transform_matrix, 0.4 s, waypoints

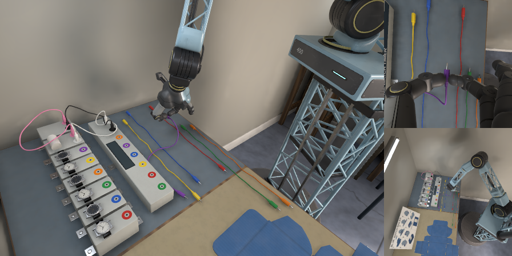R 652 -69 96, 11 -36 -93, -87 -48 8, 4, tips 0 -17 159, 30 98 175, 0 10 161, -30 102 173. Base. Camera 756 662 612, -22 -76 -61, -97 21 9
matrix: 0.475 -0.873 0.111 0.652 -0.800 -0.481 -0.358 -0.069 0.366 0.082 -0.927 0.096; gripper: 0.004; thumb: 0.000 -0.017 0.159; index: 0.030 0.098 0.175; middle: 0.000 0.010 0.161; ring: -0.030 0.102 0.173
base: 0.000 0.000 0.000

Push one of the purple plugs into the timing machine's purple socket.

matrix: 0.475 -0.873 0.110 0.652 -0.801 -0.480 -0.357 -0.068 0.365 0.081 -0.928 0.020; gripper: 0.000; thumb: 0.000 0.003 0.146; index: 0.030 0.094 0.176; middle: 0.000 -0.019 0.139; ring: -0.030 0.096 0.176
